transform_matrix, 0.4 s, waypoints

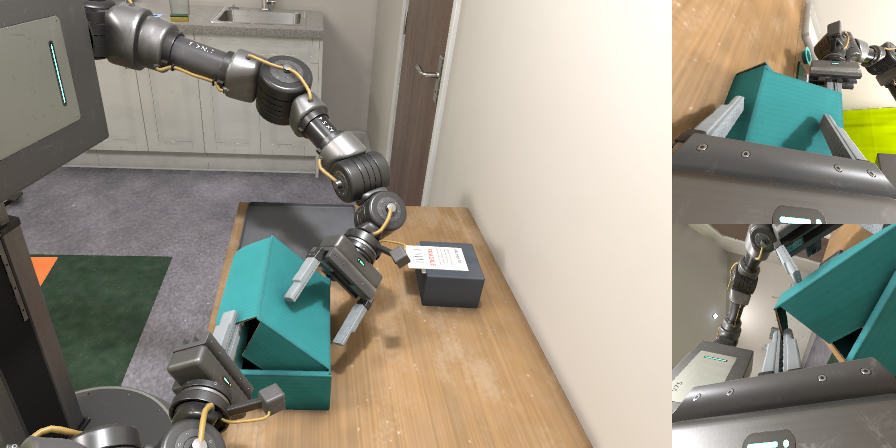R 506 -130 154, -15 99 4, 43 10 -90, 2. L 609 -41 113, -29 -86 -42, -64 -15 75, 106. Base. Camera 738 -607 644, -16 83 -53, 97 22 5
right matrix: 0.888 0.432 -0.154 0.506 0.122 0.100 0.987 -0.130 0.442 -0.896 0.036 0.154; gripper: 0.002
left matrix: 0.712 -0.639 -0.292 0.609 -0.490 -0.154 -0.858 -0.041 0.503 0.754 -0.423 0.113; gripper: 0.106
base: 0.000 0.000 0.000

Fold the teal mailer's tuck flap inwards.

right matrix: 0.653 0.736 -0.175 0.513 0.064 0.177 0.982 -0.127 0.754 -0.653 0.068 0.137; gripper: 0.004
left matrix: 0.712 -0.639 -0.292 0.607 -0.490 -0.154 -0.858 -0.042 0.503 0.754 -0.423 0.111
